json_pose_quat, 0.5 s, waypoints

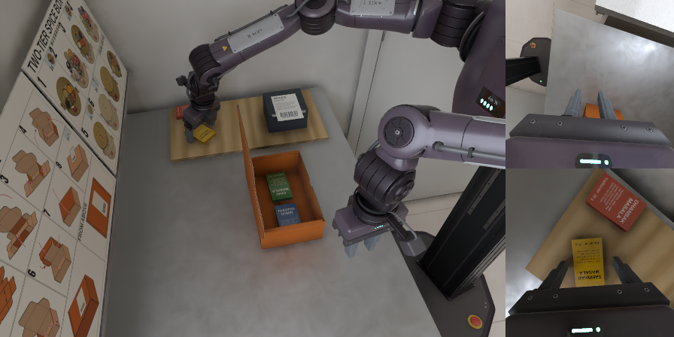R 604 -552 889, 11 -23 -97, -89 -45 0, 87. L 478 50 1032, 0 0 -100, 100 -9 0, 30. Base. Camera 774 286 1653, -24 -61 -75, -91 42 -5
{"right": {"position": [0.604, -0.552, 0.889], "rotation": [0.069, 0.845, -0.519, 0.109], "gripper": 0.087}, "left": {"position": [0.478, 0.050, 1.032], "rotation": [0.001, -0.737, -0.676, 0.000], "gripper": 0.030}, "base": [0.000, 0.000, 0.000]}

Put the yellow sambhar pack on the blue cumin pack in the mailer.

{"right": {"rotation": [0.070, 0.847, -0.515, 0.111], "gripper": 0.046}, "left": {"rotation": [0.000, -0.735, -0.679, 0.000]}, "base": [0.000, 0.001, 0.000]}
